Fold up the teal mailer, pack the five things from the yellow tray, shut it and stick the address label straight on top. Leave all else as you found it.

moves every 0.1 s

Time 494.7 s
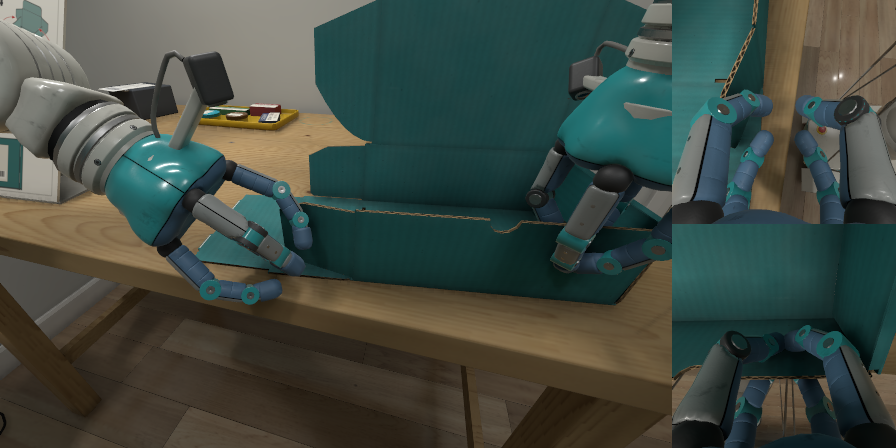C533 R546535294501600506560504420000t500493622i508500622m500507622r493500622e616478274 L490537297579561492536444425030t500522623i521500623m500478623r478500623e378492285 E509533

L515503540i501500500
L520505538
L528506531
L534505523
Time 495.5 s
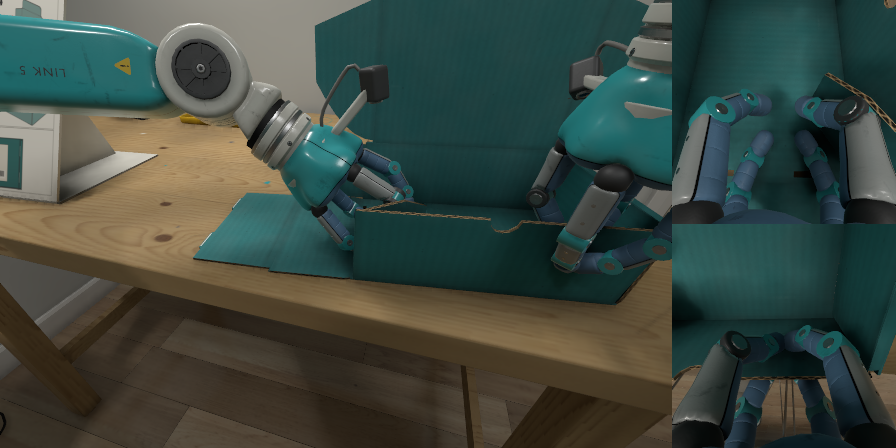C533 R546535294501600506560504420000t500493621i508500622m500507622r493500622e616478274 L518540313579561492535444425029t500521623i522500623m500479623r478500623e404498299 E509533

L536499491t500502500
L529499492
L516500495
Lt500499500
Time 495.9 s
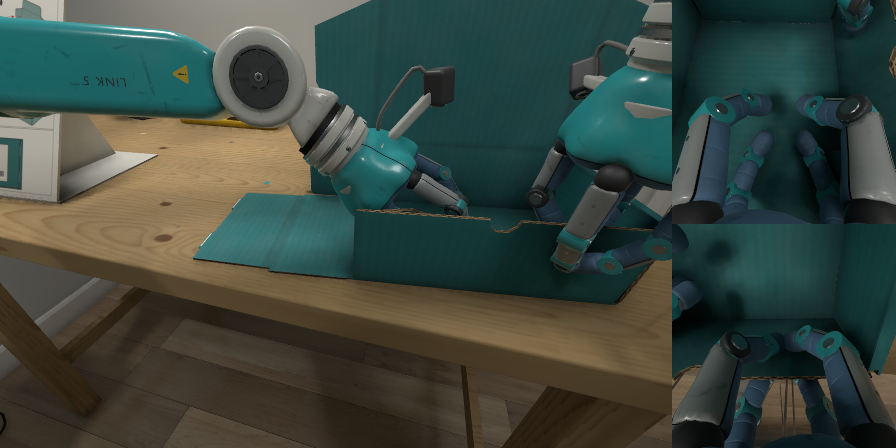C533 R546535294501600506560504420000t500493621i508500622m500507622r493500622e616478274 L528540310578561492536444425031t500523623i522500623m500479623r478500623e415500302 E509533

L500499500t500499500
hold
hold
hold
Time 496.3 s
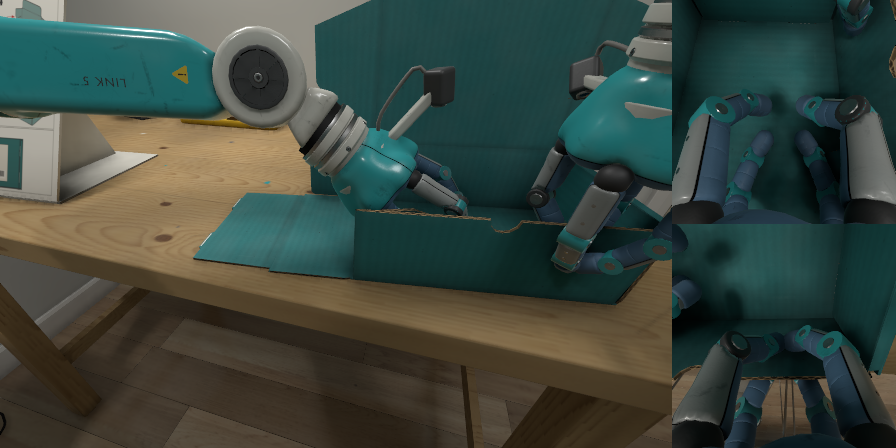C533 R546535294501600506560504420000t500493621i508500622m500507622r493500622e616478274 L527540310579561492536444425030t500522623i522500623m500479623r478500623e415500302 E509533

Lr500500499
hold
hold
Lr499500500
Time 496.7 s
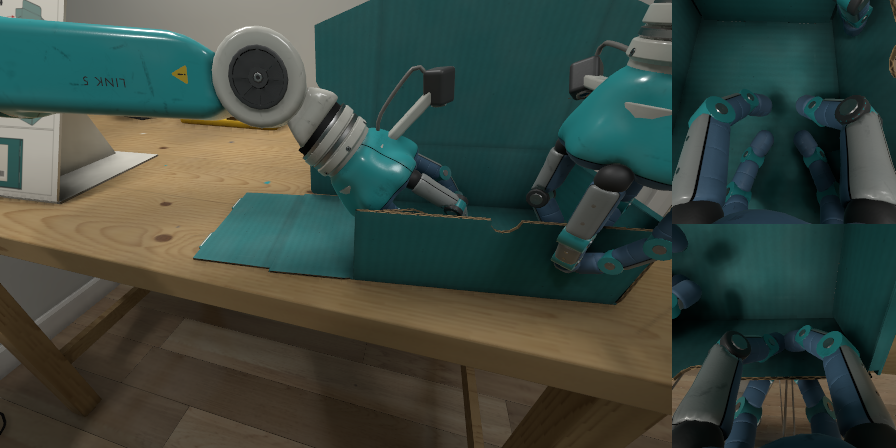C533 R546535294501600506560504420000t500493621i508500622m500507622r493500622e616478274 L527540310579561492536444425030t500522623i522500623m500479623r479500622e415500302 E509533

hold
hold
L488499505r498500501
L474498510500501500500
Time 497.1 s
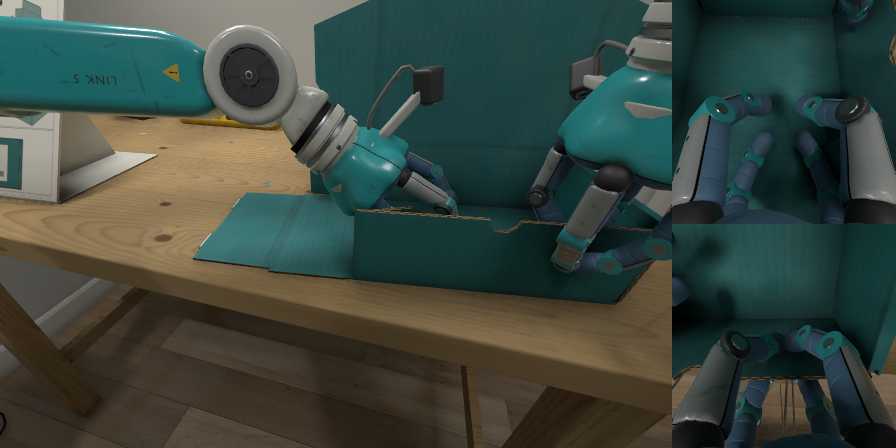C533 R546535294501600506560504420000t500493621i508500622m500507622r493500622e616478274 L524540312579561492536444425030t500522623i522500623m500479623r479500623e413499302 E509533

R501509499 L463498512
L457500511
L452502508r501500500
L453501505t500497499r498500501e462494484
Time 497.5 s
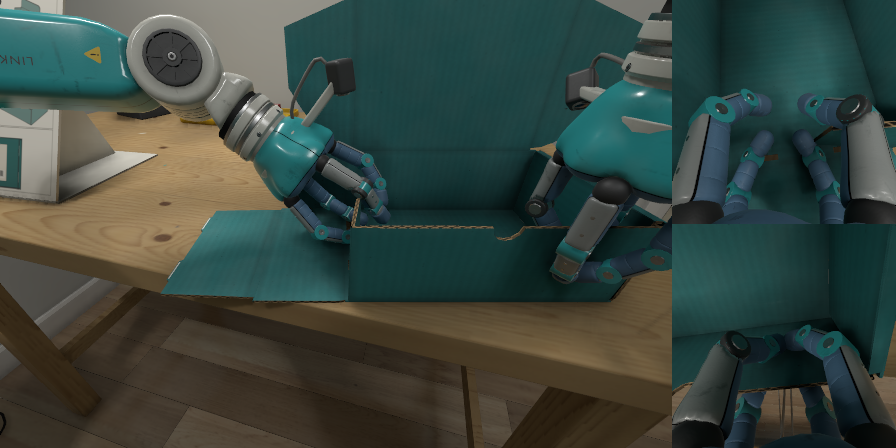C533 R546537293501600504561503421000t500494621i509500622m500506622r491500623e616479274 L506539316578562492536445425031t500523623i522500623m500479623r481500622e399497297 E509533

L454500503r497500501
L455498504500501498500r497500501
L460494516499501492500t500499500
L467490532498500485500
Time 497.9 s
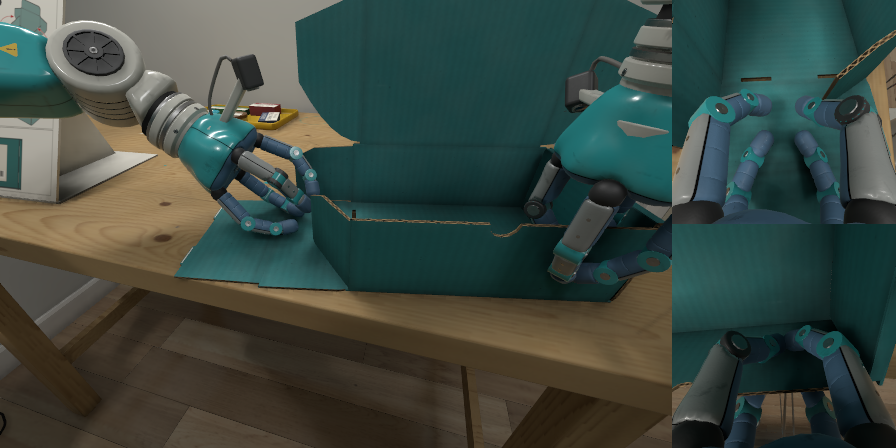C533 R546537293501600505560503420000t500494621i509500622m500506622r492500623e616479274 L488538321583555490531441425029t500521623i522500623m500479623r478500623e385496289 E509533

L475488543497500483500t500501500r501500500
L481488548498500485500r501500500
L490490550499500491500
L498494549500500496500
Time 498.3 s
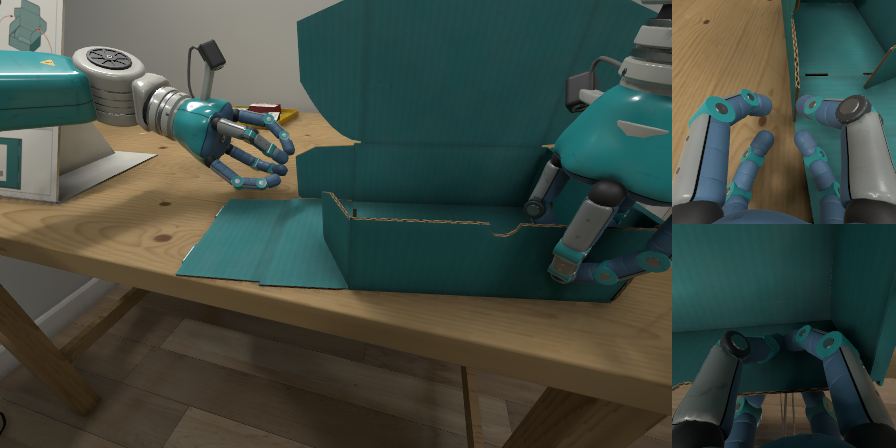C533 R546537293501600505560503420000t500494621i509500622m500506622r492500623e616479274 L481533342591540489520435427030t500522623i522500623m500479623r479500623e389504288 E509533

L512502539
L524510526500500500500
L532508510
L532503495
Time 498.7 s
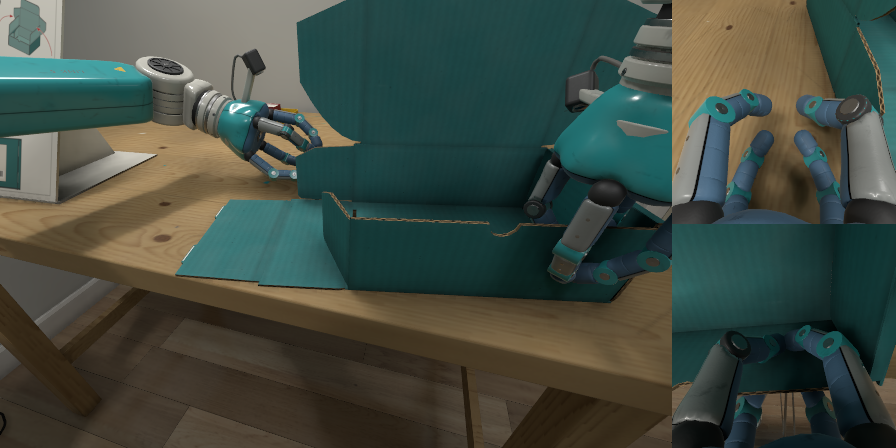C533 R546537293501600505560503420000t500494621i509500622m500506622r492500623e616479274 L492536351591539489519435427030t500522623i522500623m500479623r479500623e404505296 E509533

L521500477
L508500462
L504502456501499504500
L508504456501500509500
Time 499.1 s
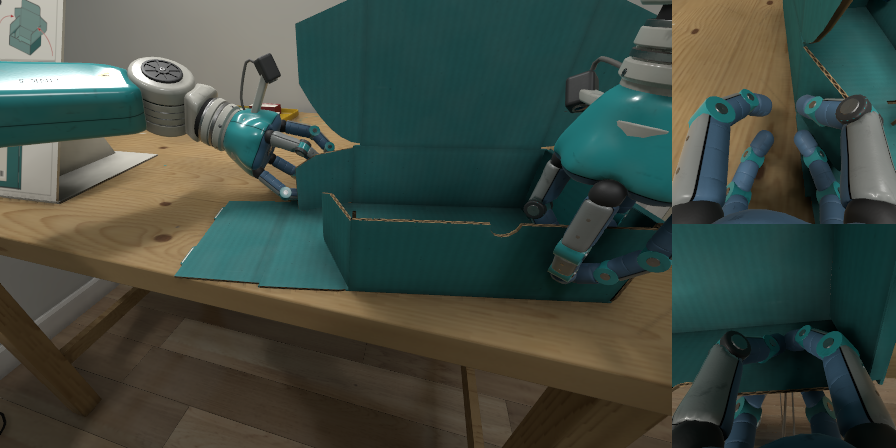C533 R546537293501600505560503420000t500494621i509500622m500506622r492500623e616479274 L497537336590543490522436426029t500521623i522500623m500479623r479500623e398506292 E509533

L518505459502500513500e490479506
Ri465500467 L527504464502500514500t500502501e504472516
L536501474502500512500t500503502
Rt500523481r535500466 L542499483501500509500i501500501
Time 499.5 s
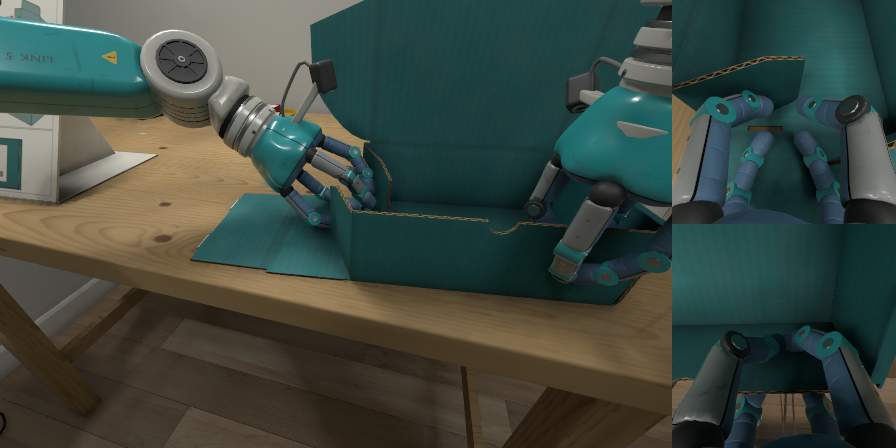C533 R546537293501600504560503420000t500494621i508500622m500507622r493500623e616479274 L508540323580559491533443425030t500522623i520500622m500479623r480500623e399497297 E509533

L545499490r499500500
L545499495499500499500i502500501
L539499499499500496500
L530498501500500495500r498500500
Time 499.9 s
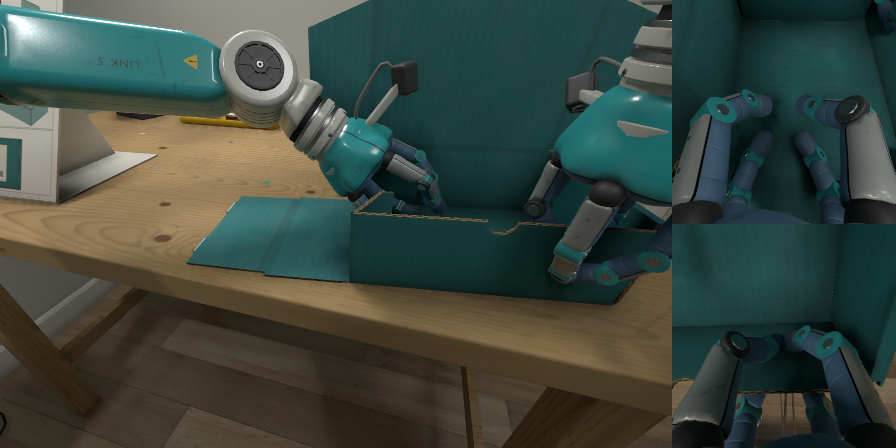C533 R546537293501600505560503420000t500494621i508500622m500507622r493500623e616479274 L526540322581557490532442425030t500522624i521500623m500479623r478500623e414497303 E509533

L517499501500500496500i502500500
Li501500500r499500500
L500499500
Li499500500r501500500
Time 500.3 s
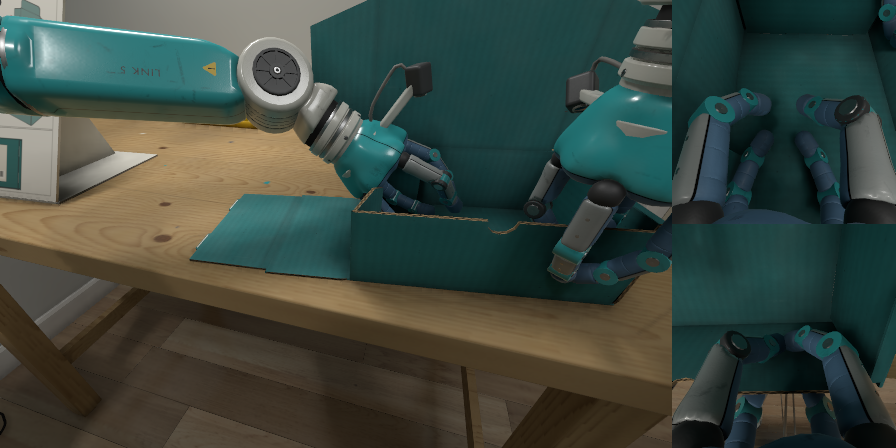C533 R546537293501600505560503420000t500494621i508500622m500507622r493500623e616479274 L529540322583555490530441425030t500522624i522500623m500479623r478500623e417499303 E509533

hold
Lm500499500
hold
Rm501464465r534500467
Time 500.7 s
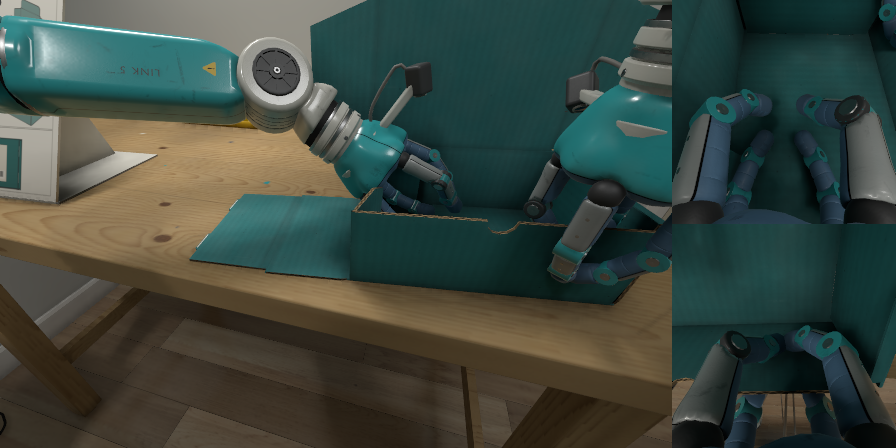C533 R546537293501600505560503420000t500494621i508500622m500507622r493500623e616479274 L529540322583555490531441425030t500522624i522500623m500479623r479500623e417499303 E509533

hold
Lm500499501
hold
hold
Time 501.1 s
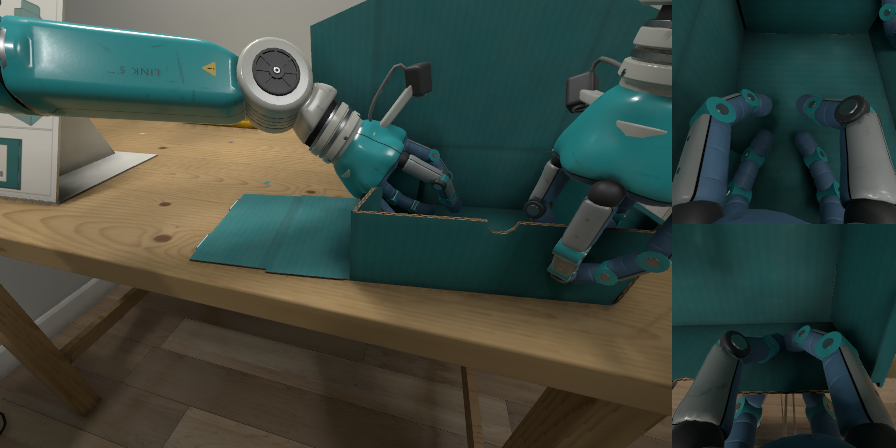C533 R546537293501600505560503420000t500494621i508500622m500507622r493500623e616479274 L529540322583555490531441425030t500522624i522500623m500479623r479500623e417499303 E509533

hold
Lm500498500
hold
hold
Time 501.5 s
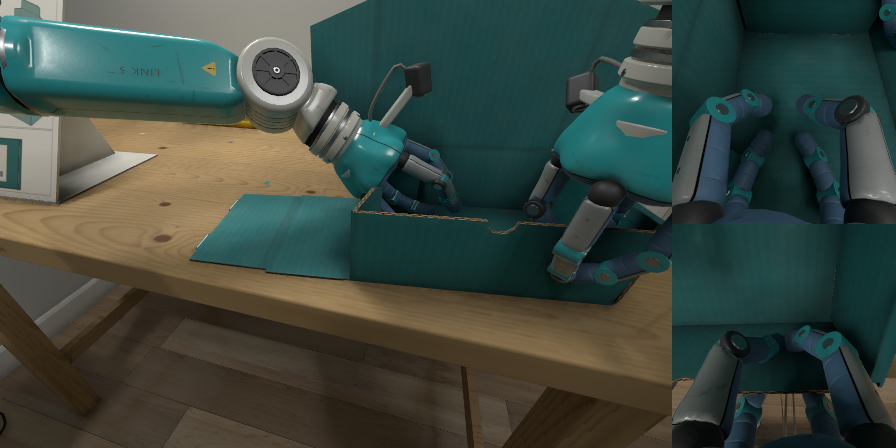C533 R546537293501600505560503420000t500494621i508500622m500507622r493500623e616479274 L529540322583555490531441425030t500522624i522500623m500479623r479500623e417499303 E509533

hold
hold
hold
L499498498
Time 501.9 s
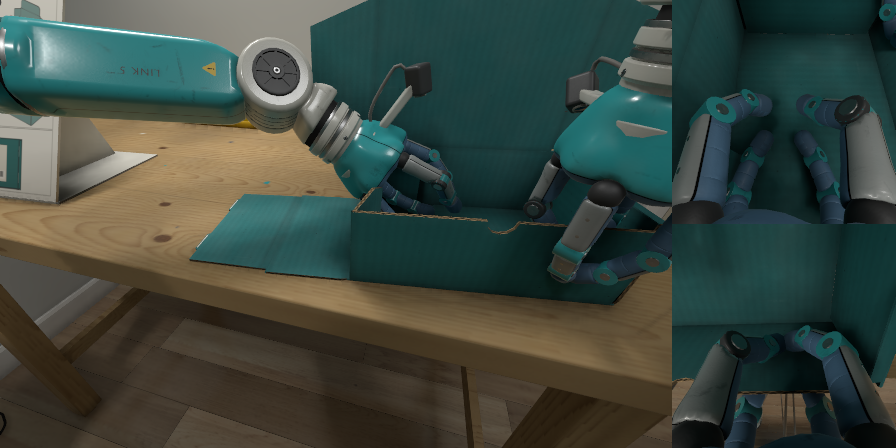C533 R546537293501600505560503420000t500494621i508500622m500507622r493500623e616479274 L529540322583555490531441425030t500522624i522500623m500478623r479500623e417499303 E509533

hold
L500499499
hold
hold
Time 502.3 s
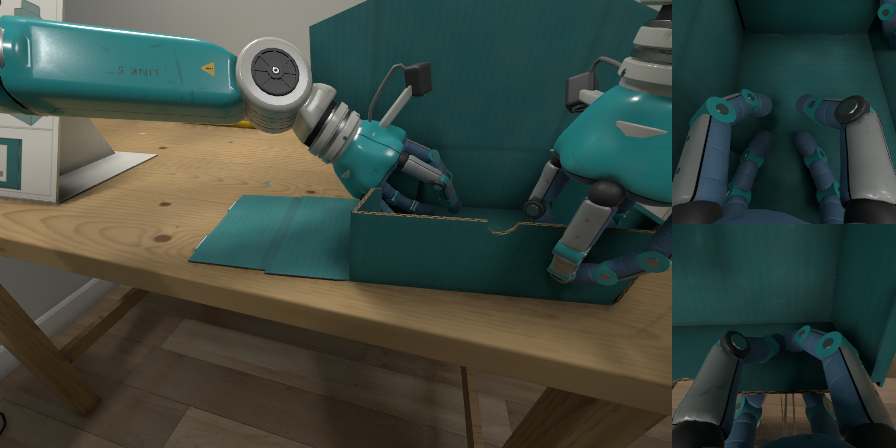C533 R546537293501600505560503420000t500494621i508500622m500507622r493500623e616479274 L529540322583555490531441425031t500522624i522500623m500478623r479500623e417499302 E509533

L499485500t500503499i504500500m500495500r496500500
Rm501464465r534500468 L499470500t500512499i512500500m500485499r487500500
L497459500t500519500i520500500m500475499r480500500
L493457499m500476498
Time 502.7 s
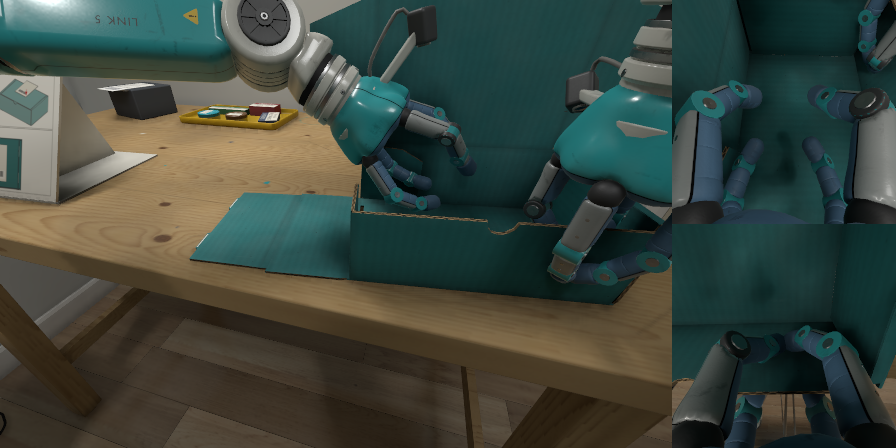C533 R546537293501600505560503420000t500494621i508500622m500507622r493500623e616479274 L528527322583555491531441425061t500536623i535500624m500462623r465500623e415493304 E509533

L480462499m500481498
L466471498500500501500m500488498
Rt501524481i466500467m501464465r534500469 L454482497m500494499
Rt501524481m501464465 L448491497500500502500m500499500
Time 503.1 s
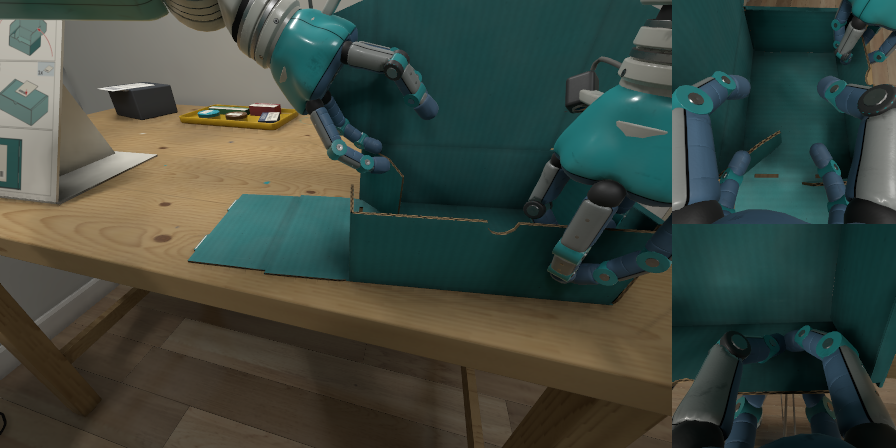C533 R546537293501600505560503420000t500494621i508500622m500507622r493500623e616479274 L512517321582556491532442425080t500541623i542500623m500448621r458500623e402485303 E509533

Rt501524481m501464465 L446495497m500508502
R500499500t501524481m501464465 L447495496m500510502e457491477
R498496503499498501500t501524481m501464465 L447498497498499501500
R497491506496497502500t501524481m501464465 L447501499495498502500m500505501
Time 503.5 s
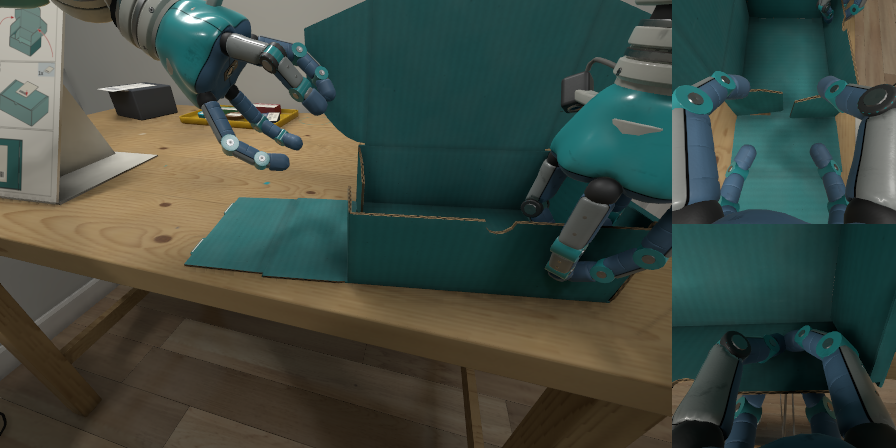C533 R546537294500600503561502421000t500494621i508500622m500507622r493500623e616479274 L489517320581558491534441427072t500542623i542500623m500456623r458500623e383482292 E509533

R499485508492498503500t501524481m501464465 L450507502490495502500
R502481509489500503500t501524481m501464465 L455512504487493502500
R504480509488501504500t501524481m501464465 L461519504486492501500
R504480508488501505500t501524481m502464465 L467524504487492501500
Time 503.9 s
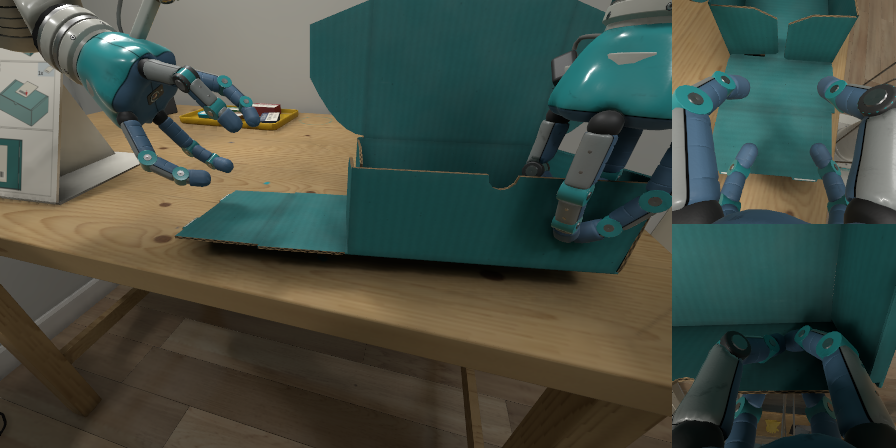C533 R546529298495599486561492421000t500494621i508500622m500507622r493500623e615476275 L470524321581557489542429443070t500542623i542500623m500458623r458500623e373482282 E509533

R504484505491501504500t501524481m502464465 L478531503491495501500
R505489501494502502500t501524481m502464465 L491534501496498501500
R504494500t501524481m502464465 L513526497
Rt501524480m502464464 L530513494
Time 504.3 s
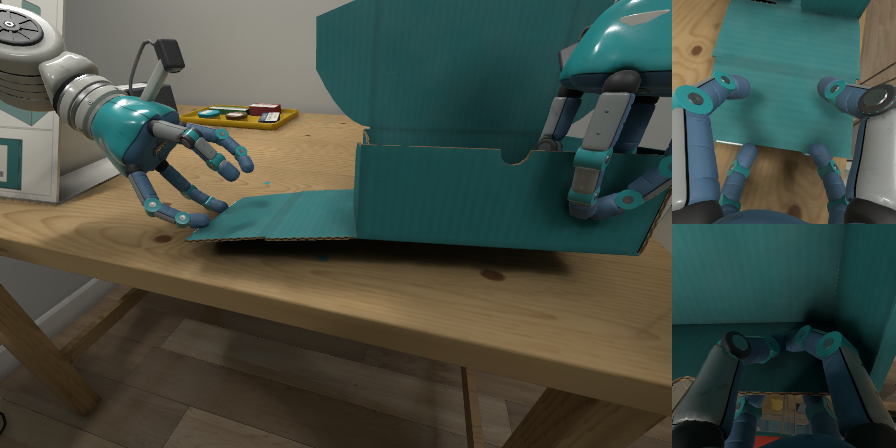C533 R548526299492597478560487421000t500494621i508500622m500507622r493500623e615475275 L470536322581558488545427449073t500542623i542500623m500456623r460500623e373489280 E509533

Rt501523480m502464464 L535503494500500500500e517505516
R497500499501500501500t501523481m502464465 L533499493m500506500e516503515
R496505497504500500500t501523481m502464465 L521500496503502498500m500508500e511504509
R496510494509500499500t501523481m502464464 L509499499506504498500m500508500r496500501e505505503
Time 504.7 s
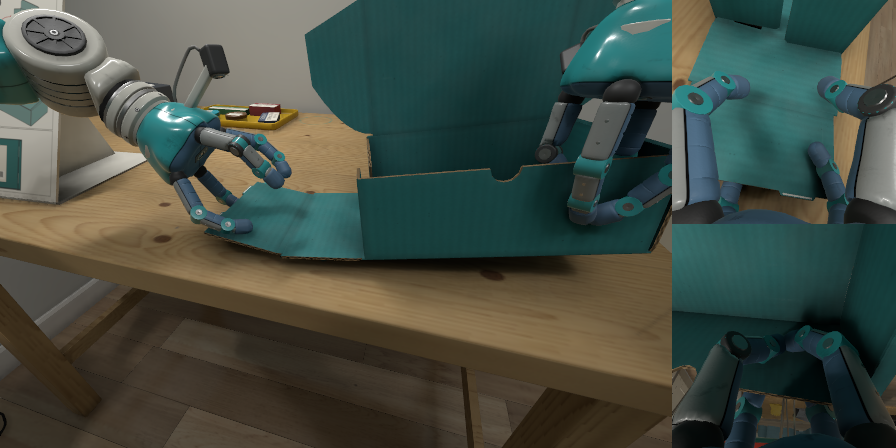C533 R548527298494598483560490420000t500494621i508500622m500507622r493500623e615475275 L480536321581557488544427447074t500542623i542500623m500454623r461500623e379490286 E509533

R496516491513500497500t501523481m502464464 L504498501509506498500m500509500e503505501
R495520489514500496500m502464464 L504498501512508497500r496500501
R495519489513500496500m502464464 L503498502513509497500m500508500r496500501
R495516491511499497500t501523481m502464464 L502498502512509497500
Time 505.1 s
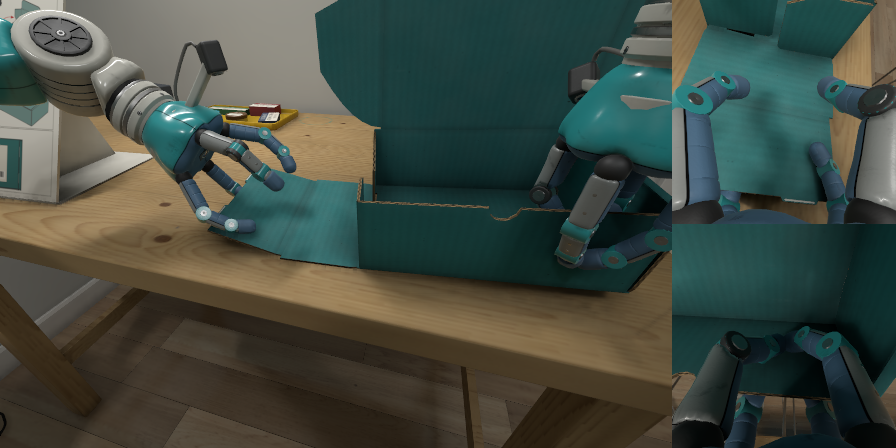C533 R547535295500600502559501419000t500494621i508500621m500507623r493500623e616478274 L481536322582557488535436432071t500542623i542500623m500457623r460500623e379492286 E509533

R496515495507499499500t501523481m502463464 L503499502510507497500r496500500
R497514498t501523481i467500468m502463464 L504500501508506498500m500508500
R497511500t500523482i467500469r535500465 Lr494500500
L503501501
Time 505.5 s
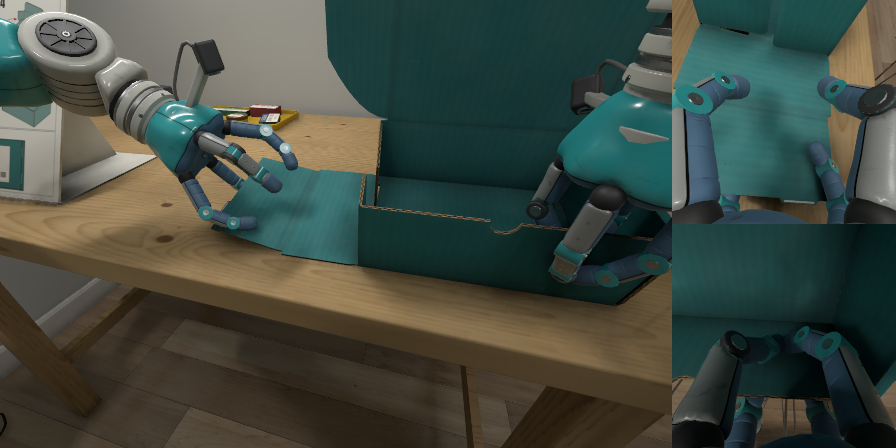C533 R547538294501600507559505419000t500494620i507500621m500508623r493500623e617480274 L481536323582556488530440426071t500542623i542500623m500457623r462500623e380494286 E509533

Lm500509500r492500501
L503501501503501499500r491500501
hold
Lr490500501
Lm500510500r489500501
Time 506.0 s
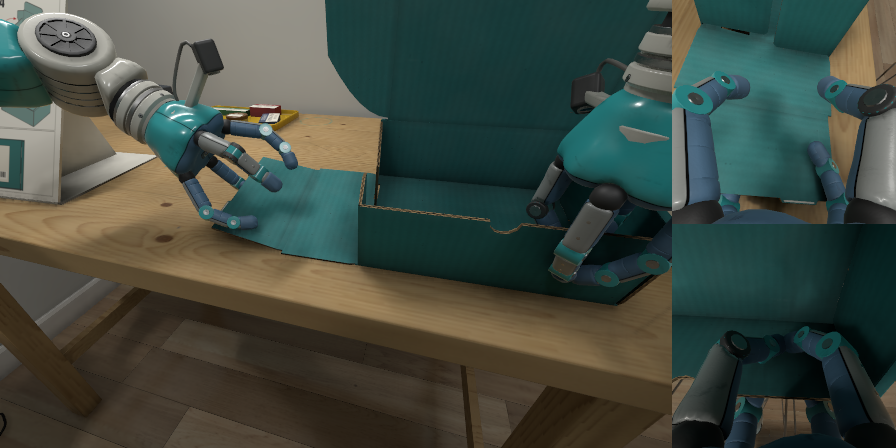C533 R547537294501600507559505419000t500494620i507500621m500508623r493500623e617480274 L481535323582556488530440426071t500542623i542500623m500457623r461500623e380494286 E509533

hold
R498510500498498500500 Lr488500501
Lm500510500
Lr487500501
L503501499m500510500
Lr486500500
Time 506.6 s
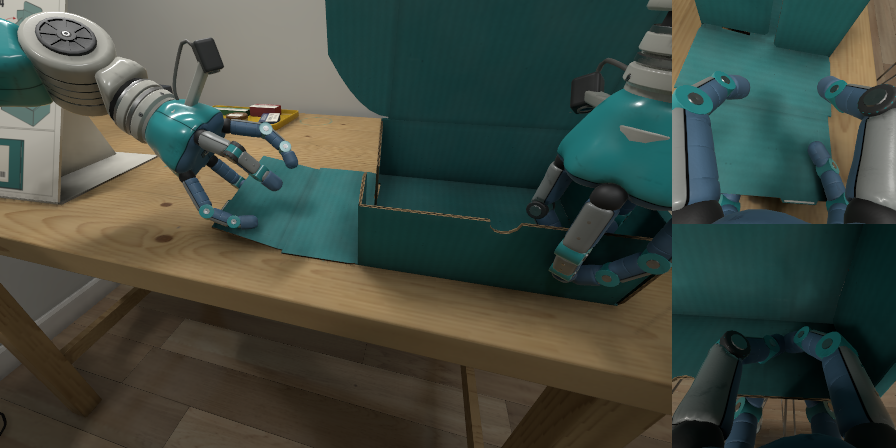C533 R547537294501600507559505419000t500494620i507500621m500508623r493500623e617480274 L481535323582556488530440426070t500542623i542500623m500458623r461500623e380494286 E509533

L501502500501501500500m500510500
L494503503498499501500r485500500
L486503505496497502500m500510500
R498510500 L479503506495496503500r485500500
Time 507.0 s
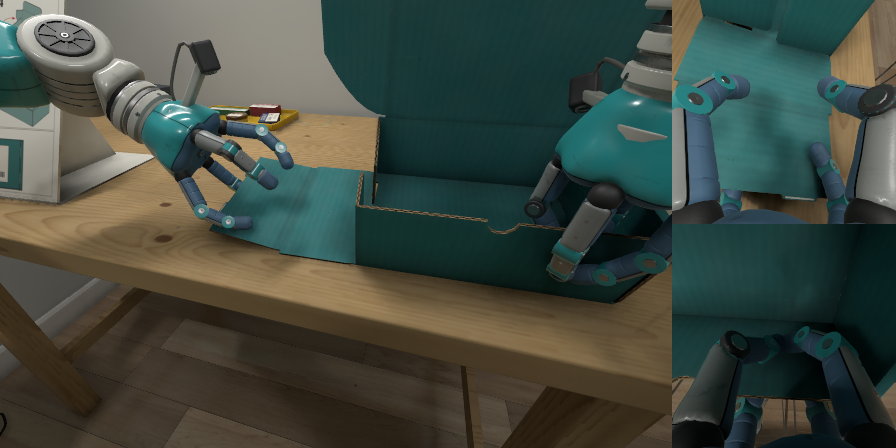C533 R547537294500600507559506420000t500494620i507500621m500508623r493500623e616480274 L479536324582556487532436430066t500542623i542500623m500462623r459500623e379494285 E509533

L476502505497496503500m500506500
L475500499m500504500
L474500493502500501500m500504499r492500500
L474500491502501500500m500503499r494500500
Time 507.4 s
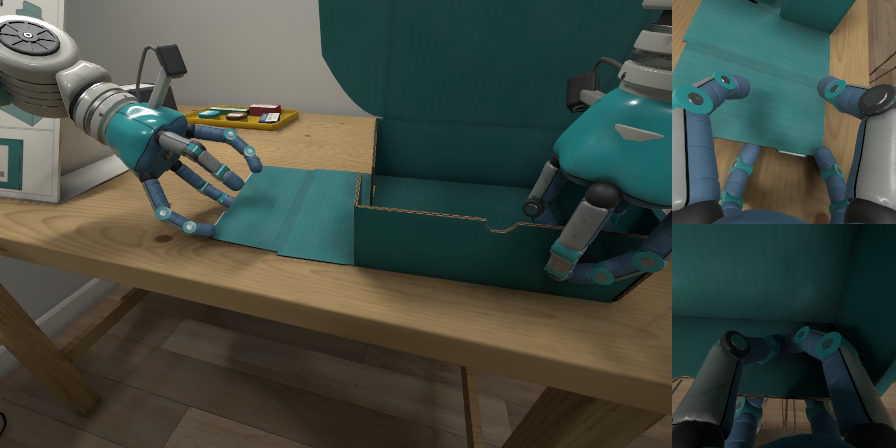C533 R547537295500600507560506420000t500494620i507500621m500508623r493500623e616480274 L469537323581557488536435433065t500542623i542500623m500463624r450500623e374491281 E509533

L479499492502501500500m500500499r501500500
L489499495m500495500r508500500
Lm500494500r510500500
L500499500r508500500
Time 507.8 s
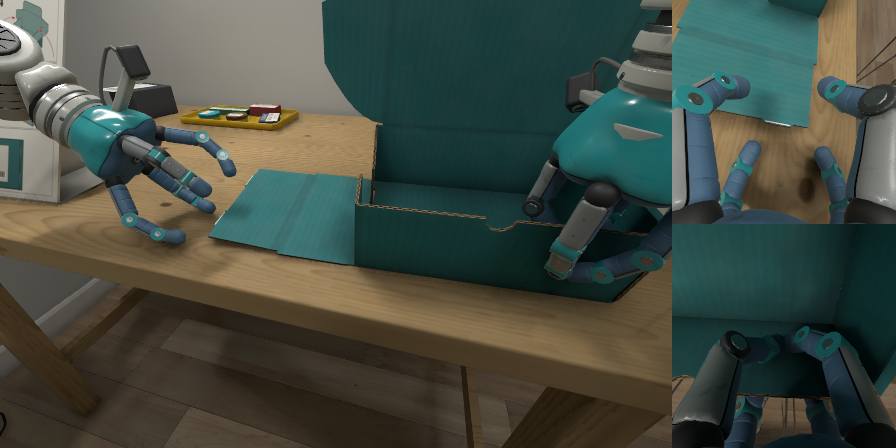C533 R547537295500600507560505420000t500494620i507500621m500508623r493500623e616480274 L463537321581557489535436431067t500542623i542500623m500461623r454500623e370490277 E509533

hold
R500508498498500500500 L500499502499499500500
R500502502498503500500 L502498508497496500500m500499500
R500495506497505501500 L503498513494492501500
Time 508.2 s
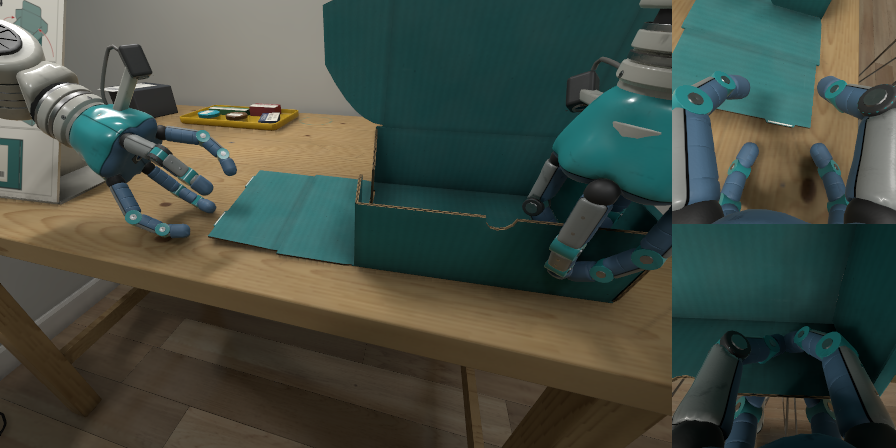C533 R547537295500600506558504419000t500494620i507500621m500507623r493500623e616479274 L463536322581557489537435434069t500542623i542500623m500459623r458500623e371490277 E509533

R501488508493504502500 L504497518491488501500
R502482508489502504500 L504496519490486501500
R503479508487500505500 L503497516491488501500
R503479509487500506500 L503498511494491501500
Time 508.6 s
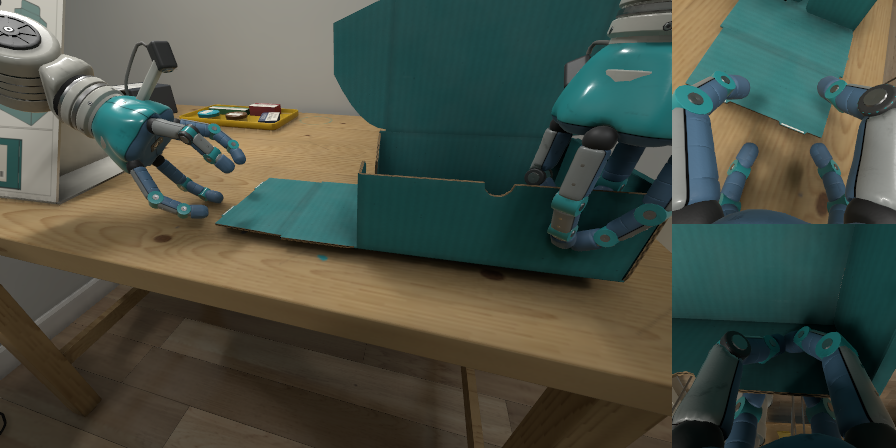C533 R547531298496599491555495417000t500494621i507500621m500507623r493500623e616477274 L465536330582557496548428451069t500542623i542500623m500459623r458500623e373489280 E509533

R503482507489500505500 L501498505
R502487504493500503500 L500498501499499500500
R501493501497500502500 Le500497501
R500497500
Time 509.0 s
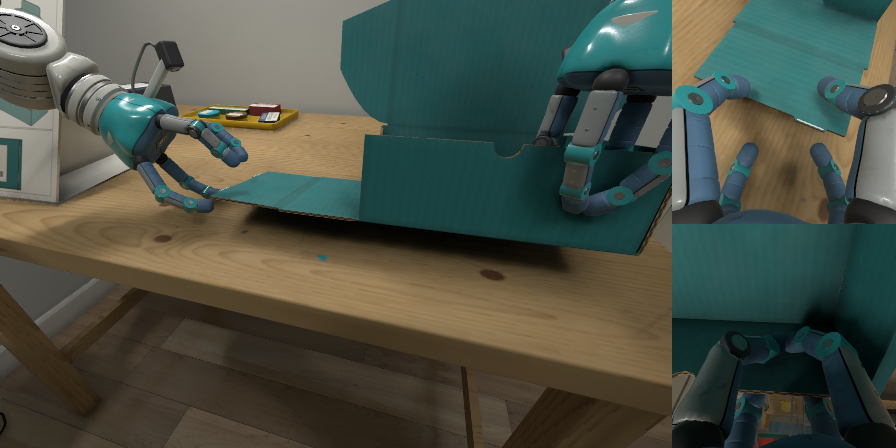C533 R548526300490597479555488418000t500494621i507500621m500507623r493500623e615475275 L465535331582557498550426455069t500542623i542500623m500459623r458500623e373488281 E509533

hold
hold
L503500501502503500500
L506500504504506499500
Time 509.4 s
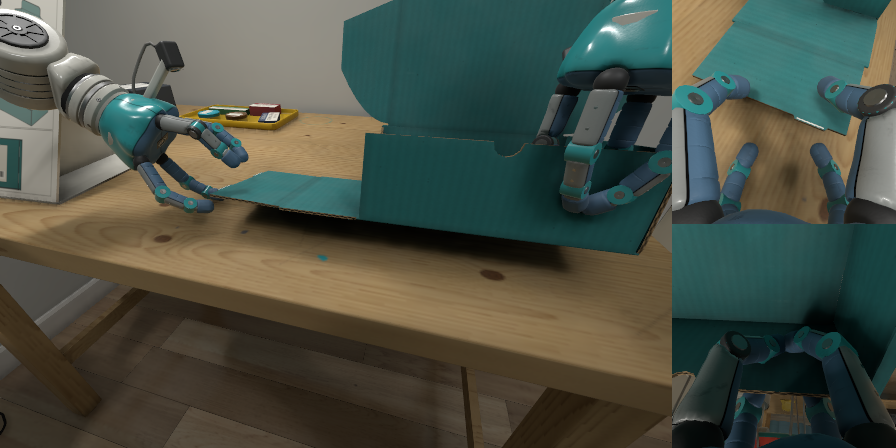C533 R548526301490597479555488417000t500494621i507500621m500507623r493500623e615475275 L466536332582557497550427453069t500542623i542500623m500459623r458500623e374488281 E509533

L511500506506509499500
L516500505507510499500
L524499501506509500500
R500499499501500500500 L529499496503507500500
